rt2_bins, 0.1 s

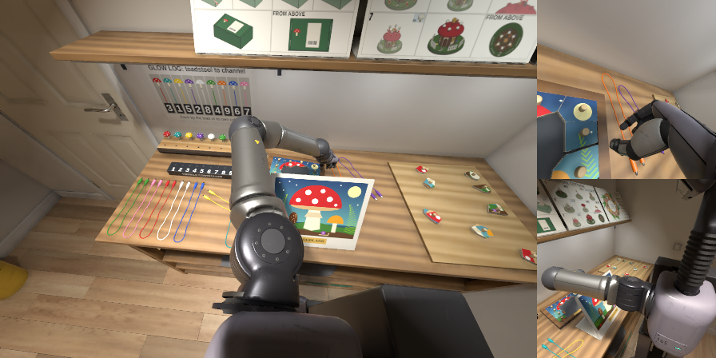R -151 -629 76, 1 0 -100, -80 -59 0, 10, tips 13 24 105, 13 55 106, 6 37 62, -8 34 56. Base. Head -85 52. Camera 54 -78 683, 5 -61 -79, -100 -9 0

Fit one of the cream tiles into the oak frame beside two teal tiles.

0 127 129 128 128 128 128 223 128 128 128 128 128 128 128 128 128 128 128 128 128 128 128 128 128
